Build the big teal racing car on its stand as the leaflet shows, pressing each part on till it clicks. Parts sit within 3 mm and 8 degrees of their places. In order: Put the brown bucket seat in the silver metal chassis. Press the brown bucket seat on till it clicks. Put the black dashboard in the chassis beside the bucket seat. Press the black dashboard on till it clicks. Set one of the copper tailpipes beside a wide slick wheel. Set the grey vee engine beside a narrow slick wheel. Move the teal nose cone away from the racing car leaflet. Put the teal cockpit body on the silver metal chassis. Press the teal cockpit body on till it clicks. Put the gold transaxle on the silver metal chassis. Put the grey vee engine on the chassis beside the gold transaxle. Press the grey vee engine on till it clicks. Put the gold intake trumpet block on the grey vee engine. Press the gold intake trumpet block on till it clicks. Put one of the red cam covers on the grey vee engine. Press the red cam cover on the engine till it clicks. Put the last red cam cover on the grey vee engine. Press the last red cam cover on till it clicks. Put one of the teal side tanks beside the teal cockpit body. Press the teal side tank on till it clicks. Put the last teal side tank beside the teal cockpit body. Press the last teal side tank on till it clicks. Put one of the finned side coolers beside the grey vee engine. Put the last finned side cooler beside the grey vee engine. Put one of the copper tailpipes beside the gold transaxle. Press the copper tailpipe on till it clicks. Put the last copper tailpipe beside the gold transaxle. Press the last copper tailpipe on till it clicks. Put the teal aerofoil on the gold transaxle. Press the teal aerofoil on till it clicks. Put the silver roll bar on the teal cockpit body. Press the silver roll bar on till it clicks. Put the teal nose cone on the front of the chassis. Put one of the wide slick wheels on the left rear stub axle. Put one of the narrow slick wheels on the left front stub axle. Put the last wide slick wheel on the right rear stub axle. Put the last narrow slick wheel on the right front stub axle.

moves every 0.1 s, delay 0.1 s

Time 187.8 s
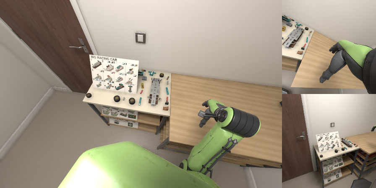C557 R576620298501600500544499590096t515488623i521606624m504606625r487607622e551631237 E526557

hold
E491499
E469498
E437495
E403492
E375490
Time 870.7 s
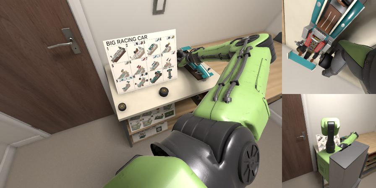C552 R569613429463507593502600494043t515507624i515586625m506544573r490540565e586545324 E462552

R495501497505501501500
R492501496505501501500
R489500495504500501500
R487500495504500501500
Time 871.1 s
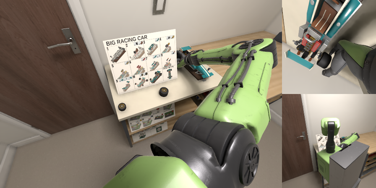C552 R566613427463500593501600500042t515508624i515586625m506544574r490540566e589547321 E462552

R488500495503500501500
R493501497502500501500
hold
hold
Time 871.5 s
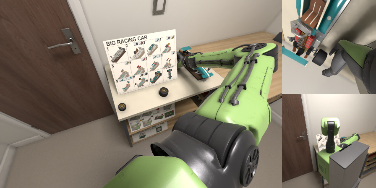C552 R563613426464497593500600503042t515508624i515586625m506544574r490540566e590549320 E462552

hold
R500498501
R500495501
R499491500e500492500
R499487499e500487500
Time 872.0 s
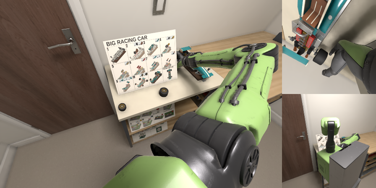C552 R563613426464497593500600503042t515508624i515586625m506544574r490540566e590549320 E462552

R500483499e500483500
R500479499e500480500
R500475499e500478500
R500471499e500476500
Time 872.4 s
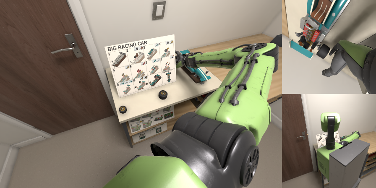C552 R563612426464497593500600503042t515508624i515586625m506544574r490540566e590549320 E462552

R500472499e500477500
R500473498e500477500
R500474498e500477500
R500474498e500477500
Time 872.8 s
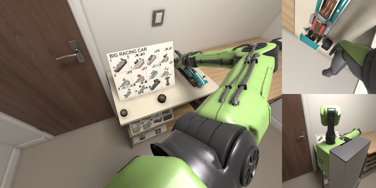C552 R563612427463496593499600504042t515508624i515586625m506544574r490540566e590549320 E462552

R500475497e500477500
R500475497e500478500
R500475497e500477500
R500475497e500477500
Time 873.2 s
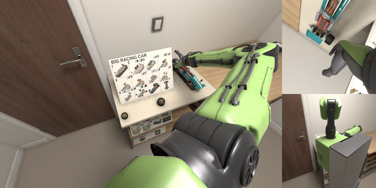C552 R563612426463496593499600504042t515508624i515586625m506544574r490540566e590549320 E462552

R500475497e500477500
R501474498e500477500
R501475498e500477500
R500473498e500477500
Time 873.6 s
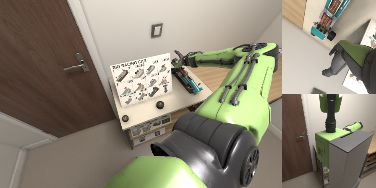C552 R563612426463496593499600504042t515508624i515586625m506544574r490540566e590549320 E462552

R500474497e500477500
R500475497e500477500
R500475497e500477500
R500475498e500477500
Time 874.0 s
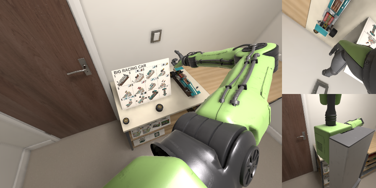C552 R563612426463496593499600504042t515508624i515586625m506544574r490540566e590549320 E462552

R500474498e500477500
R500474498e500477500
R500474498e500477500
R501475498e500477500
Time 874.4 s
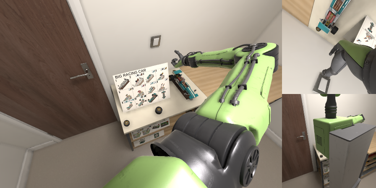C552 R563612426463496593499600504042t515508624i515586625m506544574r490540566e590549320 E462552

R501478497e500478500
R500481498e501479499
R500486498e500484500
R500492499e500491500
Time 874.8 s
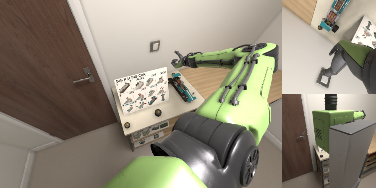C552 R563613426464497593500600503042t515508624i515586625m506544574r490540566e590549320 E462552

R500497500
hold
hold
hold
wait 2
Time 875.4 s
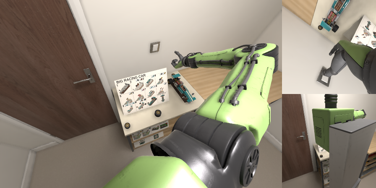C552 R563613426464497593500600503042t515508624i515586625m506544574r490540566e590549320 E462552

Rt500498500i501503500m500500504
Rt500492501i503509501m499505523
Rt500485500i506513501m498522542
Rt500483498i506516498m497554544
Ri506510498m499551528
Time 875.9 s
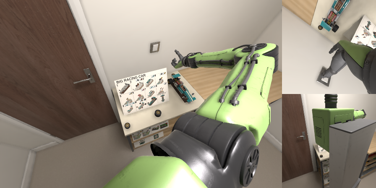C552 R563613426464497593500600503074t515494624i520601626m503565617r490540566e590549320 E462552

Rm503537508
Rm503518500
hold
hold
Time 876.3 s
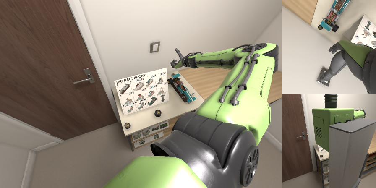C552 R563613426464497593500600503096t515488623i524604625m506605625r490540566e590549320 E462552

hold
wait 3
R491494502498500504500t500508502i500497501m500497500
R482488503496500508500t500518502i500488501m500488500
R472481504494501513500m500488500
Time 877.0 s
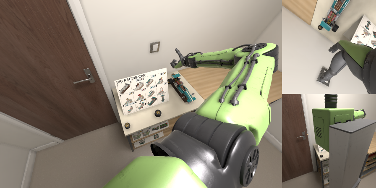C552 R560611426464497593496600501096t515492624i524603625m506604625r490540566e588547321 E462552

R466478504492502516500t500512500i500491499m500488500
R462478502490502516500t500508500i500492499m500488500
R461482498489502515500i500491500m500489500
R462486494488502514500t501512499i500496500m500496499r500500499
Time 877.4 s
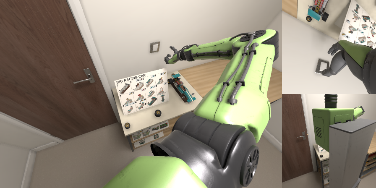C552 R547603427466501594475596490064t515509625i524588625m506588625r490540566e583538325 E462552

R463490491486502514500t500502500i500498500m500498500r500500501
R465496487485502513500t501509499i500495499m500494499r500500499
R466501483484502511500t500496500i500498500m500498500r500500501
R468506479483502510500
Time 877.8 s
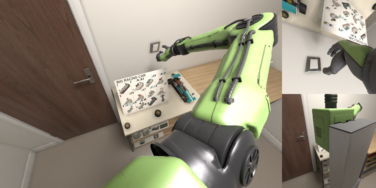C552 R532601423468515594457586472050t515516624i524582625m506581625r490540566e577531328 E462552

R469510476483502509500
R472514473482503507500
R474516471482503506500
R476518468482503505500
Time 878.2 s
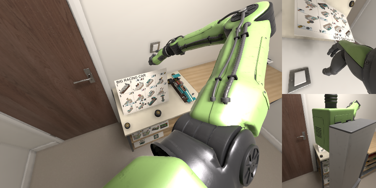C552 R519606413469534589446570454056t515512624i524583626m506582625r490540566e572527330 E462552

R477518466481503504500
R479519464481503503500
R481519463481503503500
R484519462481504502500
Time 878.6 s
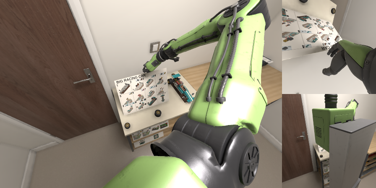C552 R510615398471555578440553440056t515511624i524583626m506582625r490540566e567525332 E462552

R486518460481504501500
R487517459481504500500
R489516459481504499500
R490516458481505498500
